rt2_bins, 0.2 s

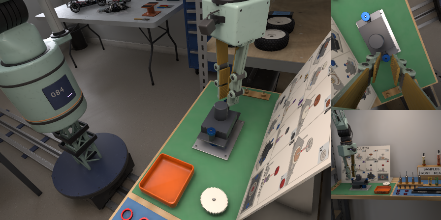R 855 91 109, 0 -3 -100, -83 55 -2, 29. Camera 998 -371 475, -48 60 -65, 84 51 -15

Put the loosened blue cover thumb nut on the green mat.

0 128 127 129 128 127 68 213
